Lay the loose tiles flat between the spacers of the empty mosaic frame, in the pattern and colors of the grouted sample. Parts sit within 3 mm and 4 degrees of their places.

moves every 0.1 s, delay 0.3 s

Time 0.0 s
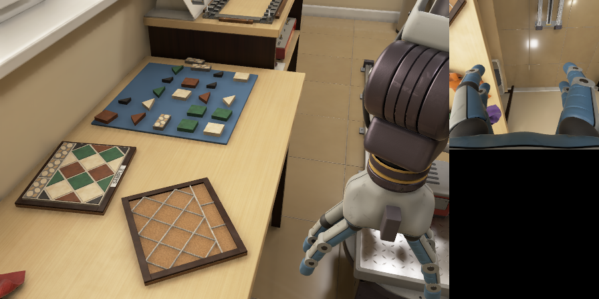C536 R544609340500600500597500474126t518426647i518574647m482574647r482426647e594483391

hold
B500500497
B499500489
B497500478
B496500467
B495500456
B495500447
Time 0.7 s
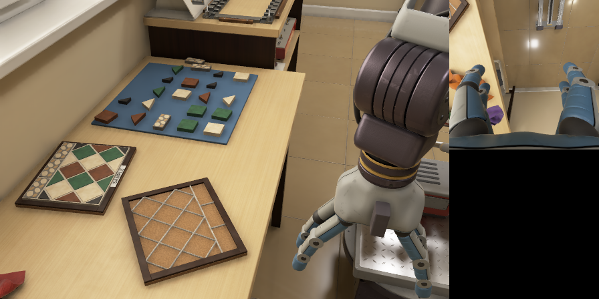C536 R542609342500600500596500473126t518426647i518574647m482574647r482426647e592483392

B494499439
B493499433
B491499427
B491498423
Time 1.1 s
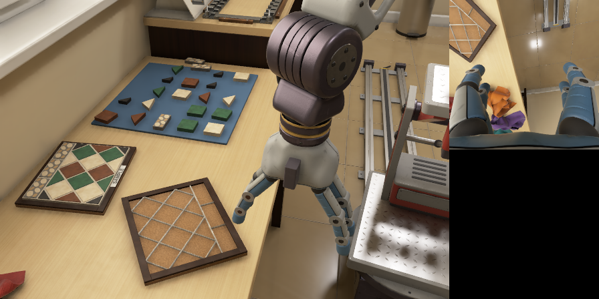C536 R519609364500600500591500459126t518426647i518574647m482574647r482426647e579483404

B491497421
B492496421
B492496422
B492497425
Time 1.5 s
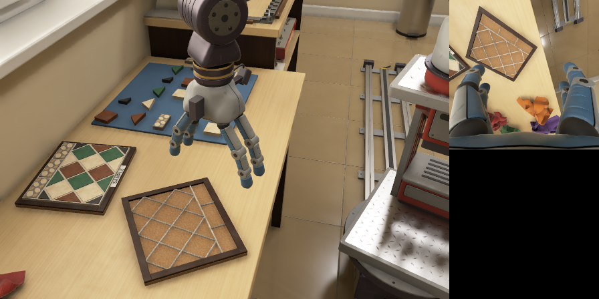C536 R492609403500600500580500440126t518426647i518574647m482574647r482426647e559483428

B493496429
B494495435
B495496442
B496497451
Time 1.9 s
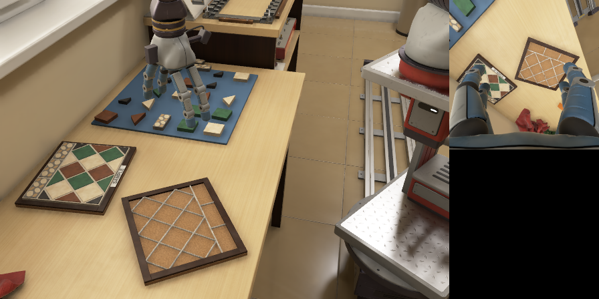C536 R472609449500600500564500423126t518426647i518574647m482574647r482426647e544483458

B497497460
B498498471
B499499482
B500499493
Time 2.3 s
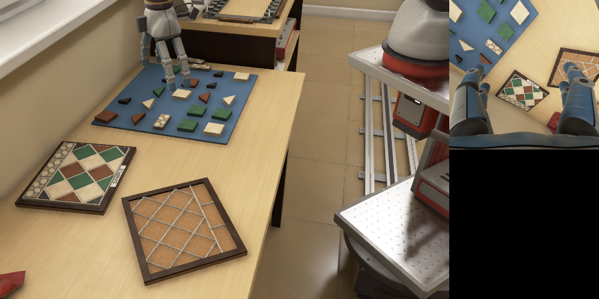C536 R464609485499600500550500413126t518426647i518574647m482574647r482426647e536483483

hold
hold
hold
hold
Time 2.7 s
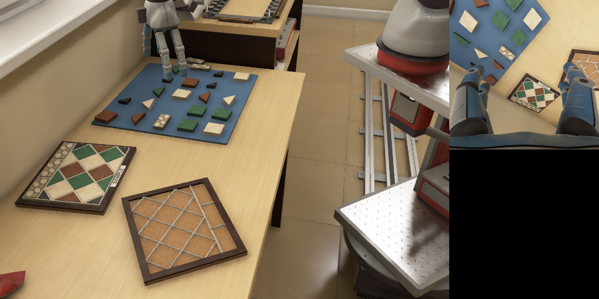C536 R463609495499600500546500411126t518426647i518574647m482574647r482426647e534483492

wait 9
R503499505
R507497511500501500500
R513494519500504500500
R517493524500507500500
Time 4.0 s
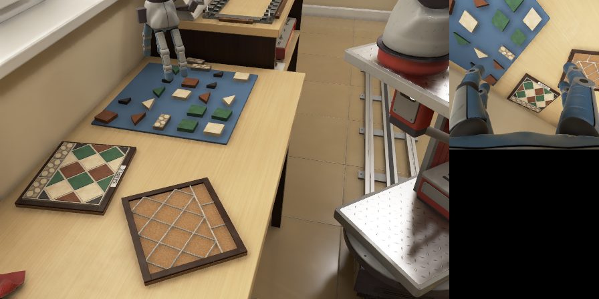C536 R463609495499600500546500411126t518426647i518574647m482574647r482426647e534483492

R522491531500509500500
R525491535500510500500
R526490537500511500500
R526490536500511499500
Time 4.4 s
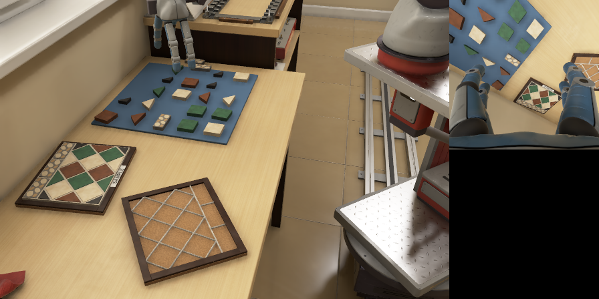C536 R468606502499600500541500409126t518426647i518574647m482574647r482426647e538480496

R526489536500511499500
R526490536500510499500
R526490537500510500500
R526490537501510500500
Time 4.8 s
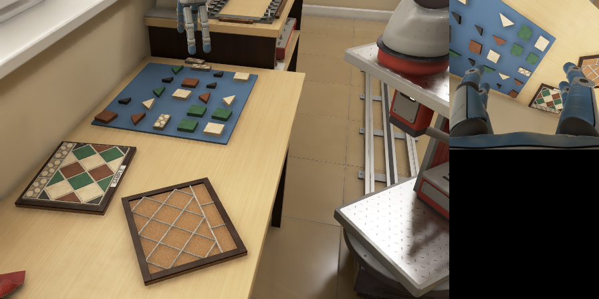C536 R481602519499600499524500403126t518426647i518574647m482574647r482426647e546474504

R526489537501511499500
R526490536500511499500
R526490536500510499500
R525490536500510500500
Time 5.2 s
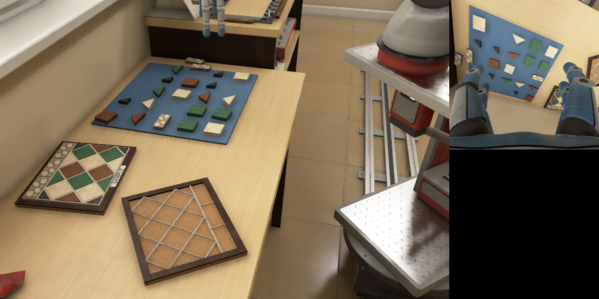C536 R491598533499600500511500401126t518426647i518574647m482574647r482426647e555469510

R522492531501511500500
R518493525501510499500
R512495517500508499500
R507497510500505500500
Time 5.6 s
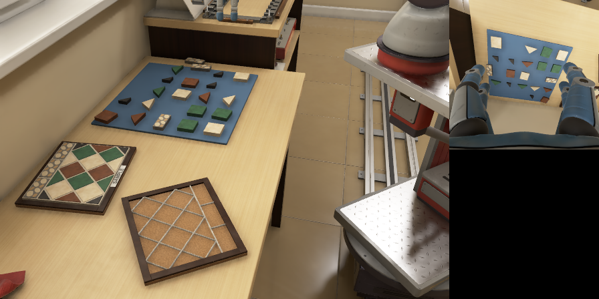C536 R503593551499600499493499400126t518426647i518574647m482574647r482426647e563466516

R503499504
hold
hold
hold
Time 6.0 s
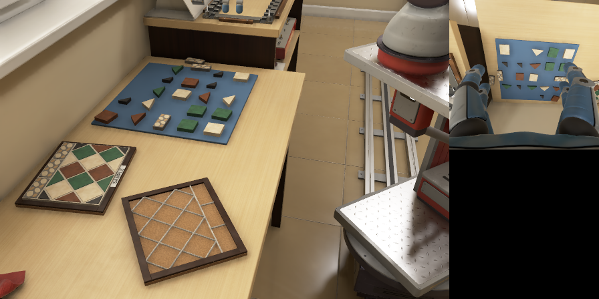C536 R508591557500600500483499402126t518426647i518574647m482574647r482426647e566465519

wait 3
R499502500
R498506500e497506499
R498512499e496512497
R499518499e495517496
R500523500e494520497
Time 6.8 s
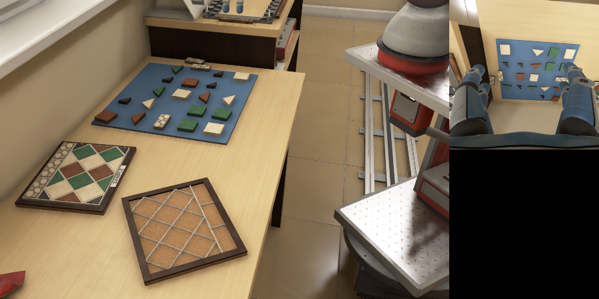C536 R508591557500600500483500401126t518426647i518574647m482574647r482426647e566465519

R499528499e492522498
R500525499e493521498
R500521500e496519497
R500519501e497519497
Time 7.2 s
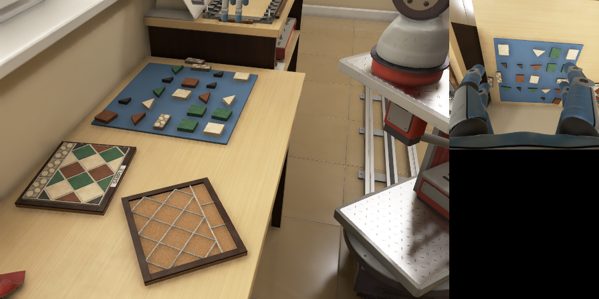C536 R507599557500600500483500401126t518426647i518574647m482574647r482426647e564471518

R500520500e497520497
R501520500e497520497
R501521500e497520497
R501521501e497520498
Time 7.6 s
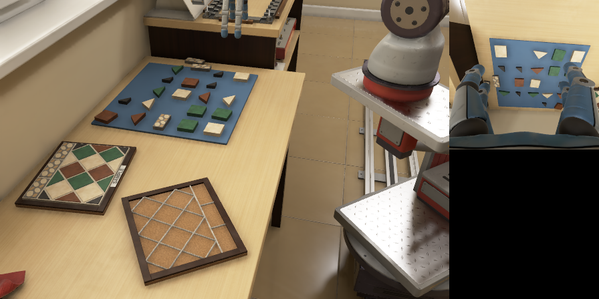C536 R507609557500600500483500401126t518426647i518574647m482574647r482426647e562480517

R501520501e497520498
R501521500e497520498
R500521500e497520498
R500521500e497520499
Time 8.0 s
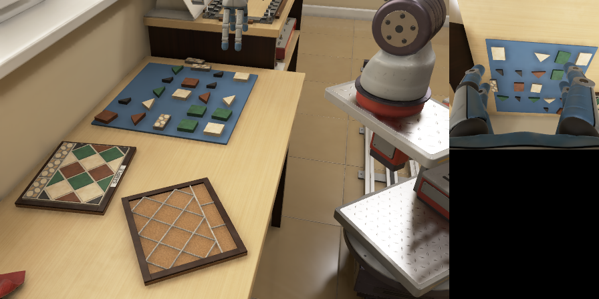C536 R507617557500600500483500401126t518426647i518574647m482574647r482426647e560489516

R501518501e499518498
R501512501e502516496
R501505500
hold
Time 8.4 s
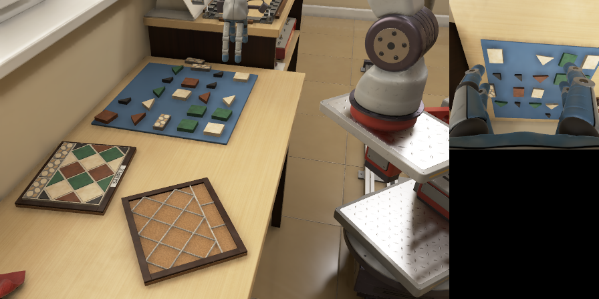C536 R507627557500600500483500401126t518426647i518574647m482574647r482426647e559497515

hold
R500502500
hold
Rt500501500i500499500m500499500r500501500
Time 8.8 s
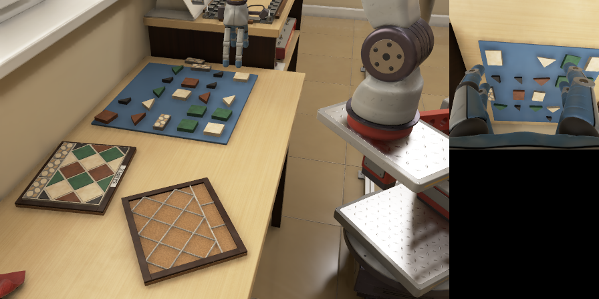C536 R508630557500600500483500401126t518426647i518574647m482574647r482426647e560501514

R495500501t500504500i500496500m500496500r500504500
R489500503t500508500i500492500m500492500r500508500
R484501505500499500500t500510500i500491500m500491500r500509500
R481501507500497500500t500510500i500490500m500490500r500510500
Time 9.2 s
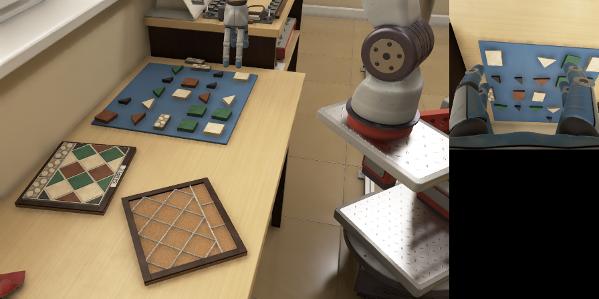C536 R508631557500600500483500401126t518426647i518574647m482574647r482426647e560501514

R481501507500495500500t500508500i500490500m500490500r500510500
R481501506500494500500t500506500i500489500m500489500r500511500
R480501506500494500500t500505500i500489500m500489500r500511500
R480501506500495500500t500506500i500489500m500489500r500511500
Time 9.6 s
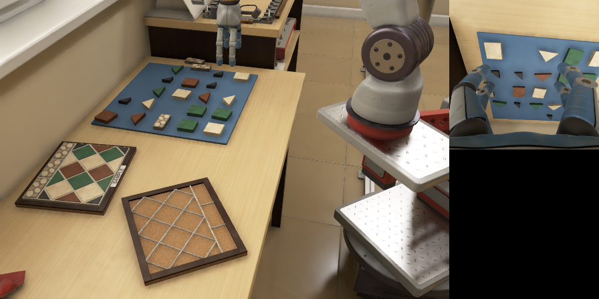C536 R503631559500600500484500401112t518436647i518564647m482564647r482436647e556504516

R481502507500495500500t500507500i500489497m500489497r500511497
R481502507500495500500t500508500i500489492m500489492r500511492
R481502506500495500500t500508499i500489488m500489488r500511488
R480502506500495501500t500508496i500490487m500490487r500510487
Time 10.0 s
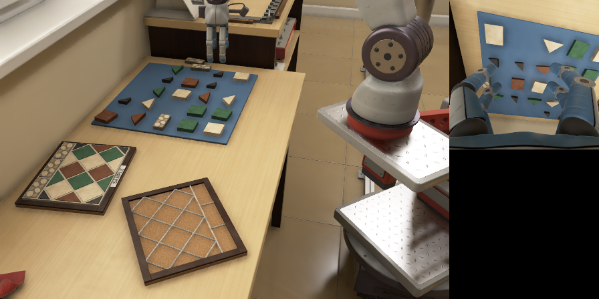C536 R494631562500600500492500400090t518445647i518551647m482551647r482449647e551507518

R480503506500495501500t500508492i500491491m500491491r500509491
R481504506500495500500t500509489i500491496m500491496r500509496
R481504506500494500500t500509488i500497499m500497499r500503499
R481504507500494500500t500510492i500496500m500496500r500504500
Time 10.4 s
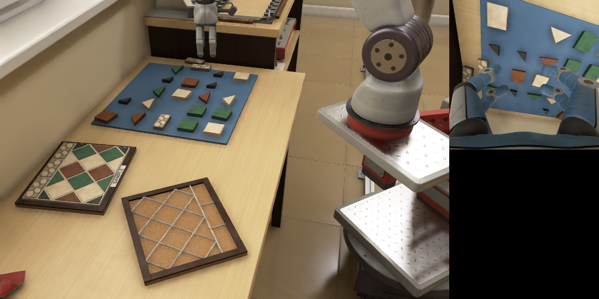C536 R485632565500600500501500400061t518456646i518534635m482534635r482466635e545511521

R481504507500495500500t500508496
R481505506501495500500t500502502i500497499m500497499r500503499
R482506506501495500500t500500502i500490496m500490496r500510496
R482506506500495501500t500496499i500500499m500500499r500500499
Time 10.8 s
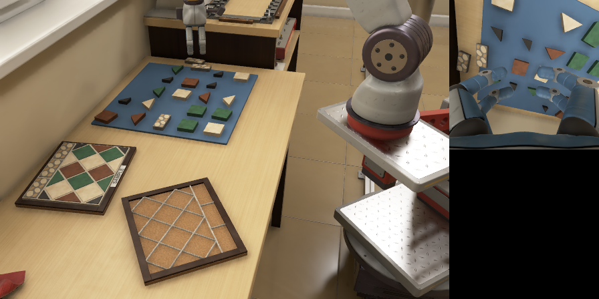C536 R477633568501600499509499400042t518469632i518527631m482527631r482473631e540516523

R482507506500495501500t500500498i500502501m500502501r500498501
R482507506500495500500t500501498i500505502m500505502r500495502
R482509505500495500500
R483510506500495500500
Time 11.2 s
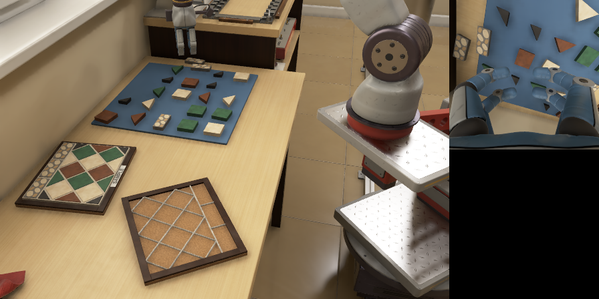C536 R469636570501600500517500401034t518471633i518520629m482520629r482480629e534522526

R483511506500494500500t500504500
R484512505500494500500
R486513504500495501500
R487515504500495501500
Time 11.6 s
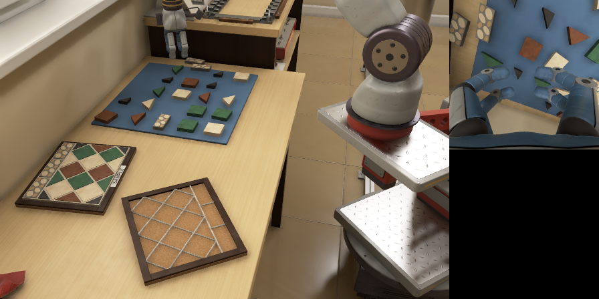C536 R462639572501600500523500403037t518471631i518525631m482525631r482475631e528528528

R488517504500495500500
R490518503500495500500
R493518503500495501500
R495519502500495501500
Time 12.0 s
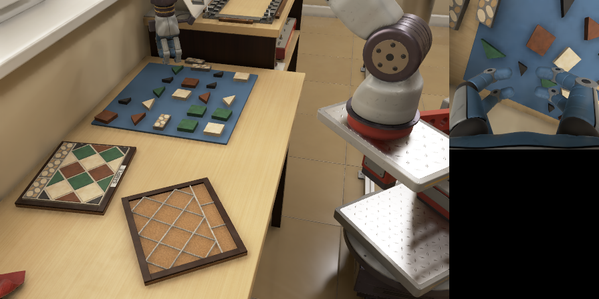C536 R455644575501600500531500405034t518475631i518525631m482525631r482475631e523536530

R497516501501495500500
R498512500501496500500
R500506500500497500500
R500503500
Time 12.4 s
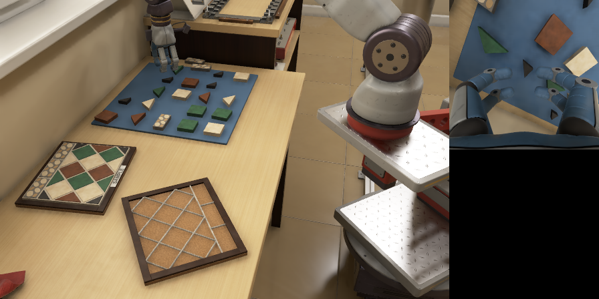C536 R451653576500600500539499408034t518475631i518525631m482525631r482475631e520542532

R500500500
hold
hold
hold
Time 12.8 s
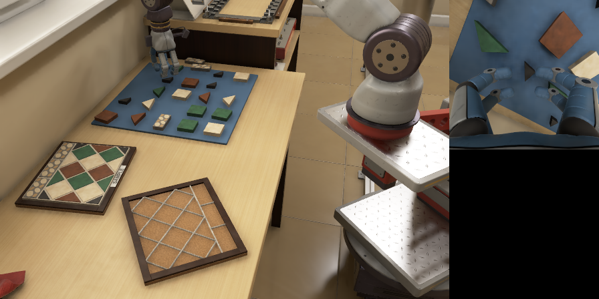C536 R451656576501600500544500410034t518475631i518525631m482525631r482475631e518544533

hold
R502502499t500502500i500497500m500497500r500503500
R503503499t500506500i500495500m500495500r500505500
R503504499t500509500i500495500m500495500r500505500
R503504499t500503500i500495500m500495500r500505500
R502506499t500501500i500495500m500495500r500505500
R501508500t500501500i500495500m500495500r500505500
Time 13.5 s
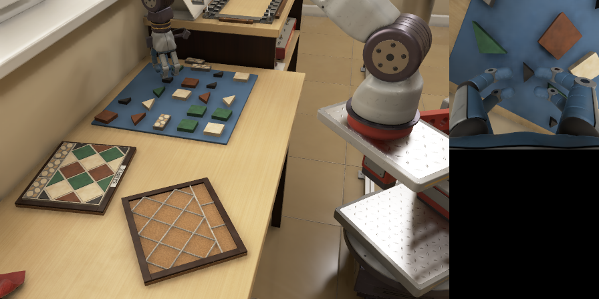C536 R452657576501600500544500410029t518478631i518523631m482523631r482477631e519544533

R500509500t500502500
R500508500t500499500i500499500m500499500r500501500
R500506500t500502498i500495498m500495498r500505498
R500504500t500501500i500499500m500499500r500501500
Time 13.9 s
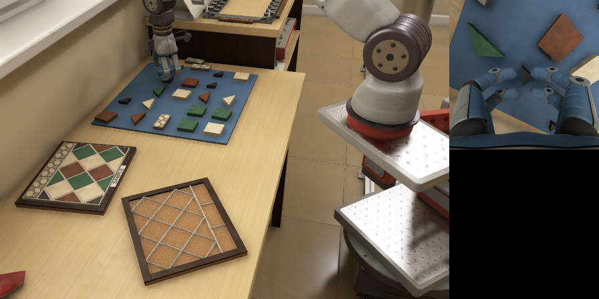C536 R452660576501600500544500410019t518482631i518517631m482517631r482483631e518545533

R500502500t500501500i500499500m500499500r500501500
Rt500501501i500502501m500502501r500498501
hold
hold
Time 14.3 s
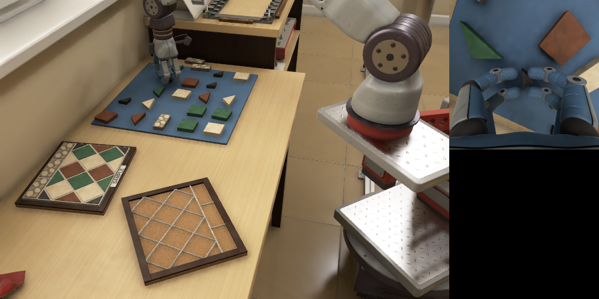C536 R452662576501600500544500410013t518484630i518513630m482513630r482487630e518546533

hold
hold
R501500499
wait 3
Rt500504500i500497500m500497500r500503500
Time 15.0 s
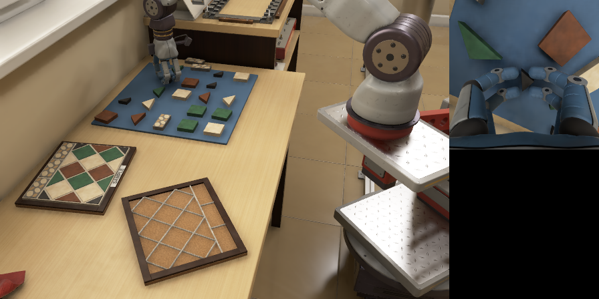C536 R453663576501600500544500410014t518485631i518515631m482515631r482485631e518546533

Rt500506500i500495500m500495500r500505500
Ri500495500m500495500r500505500
Rt500504500i500495500m500495500r500505500
Rt500504500i500495500m500495500r500505500
Rt500499500i500499500m500495500r500505500
Rt500500498i500497498m500498498r500502498
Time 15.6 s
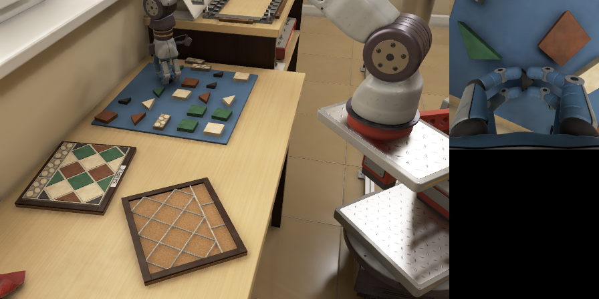C536 R453663575501600500544500410005t518490631i518511631m482511631r482489631e518546533

Rt500502497i500494496m500495496r500505496
hold
Rt500502499i500496498r500504498
hold
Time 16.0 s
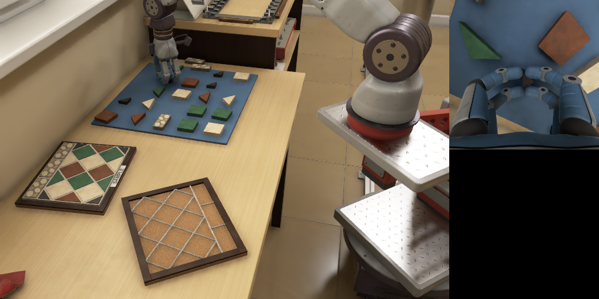C536 R453662575501600500544500410003t518490631i518509631m482509632r482492632e518546533

hold
R500498500
R500495500
R500491499
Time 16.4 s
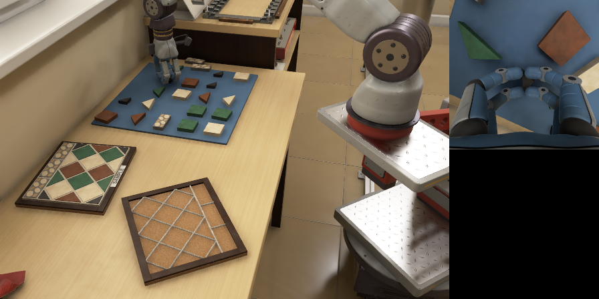C536 R453663575501600500544500410002t518491630i518509631m482509631r482492630e518546533

R500486497
R500481490500503500500
R501479480500506500500
R503482466500506500500
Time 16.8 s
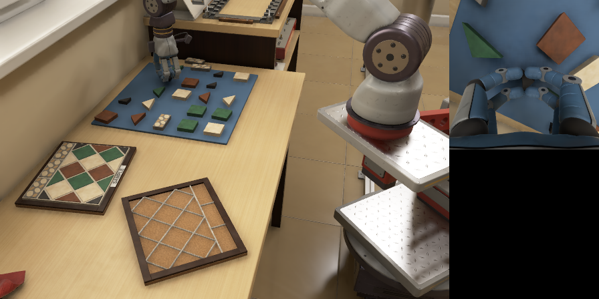C536 R453661575501600500544500410002t518491630i518509631m482509631r482492630e518545533

R504488455500506500500
R504495447500507500500
R504498445500507500500
R504500444500506500500
